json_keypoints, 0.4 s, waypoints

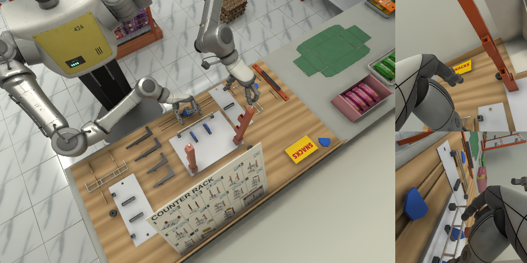R 545 253 863, 67 0 -74, 7 100 6, 49, tips 11 6 134, 16 96 135, 7 47 80, -11 43 71. L 620 440 984, 10 2 -99, -93 -34 -10, 97, tips 9 5 134, 25 -106 137, 7 -110 136, -11 -44 71. Base. Camera 920 67 1701, -33 19 -92, 54 84 -2
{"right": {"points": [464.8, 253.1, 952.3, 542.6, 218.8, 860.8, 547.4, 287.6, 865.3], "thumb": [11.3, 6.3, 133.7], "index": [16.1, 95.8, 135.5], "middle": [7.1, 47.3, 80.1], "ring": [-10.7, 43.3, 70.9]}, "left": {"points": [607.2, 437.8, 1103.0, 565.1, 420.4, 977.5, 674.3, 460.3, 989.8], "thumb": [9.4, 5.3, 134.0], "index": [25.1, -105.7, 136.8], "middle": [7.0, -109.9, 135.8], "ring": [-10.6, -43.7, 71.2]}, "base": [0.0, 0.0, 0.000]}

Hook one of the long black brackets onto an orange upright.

{"right": {"points": [480.3, 177.7, 998.6, 543.0, 141.7, 896.8, 559.3, 208.0, 906.7], "thumb": [11.2, 5.6, 133.6], "index": [16.6, 96.1, 135.4], "middle": [7.1, 47.3, 80.2], "ring": [-10.6, 43.3, 71.0]}, "left": {"points": [591.5, 349.6, 1095.4, 557.1, 341.2, 972.1, 645.0, 360.9, 979.4], "thumb": [12.6, -10.7, 134.3], "index": [25.3, -97.3, 135.7], "middle": [7.0, -91.8, 135.7], "ring": [-10.6, -43.0, 70.3]}, "base": [-0.2, -0.4, 0.000]}
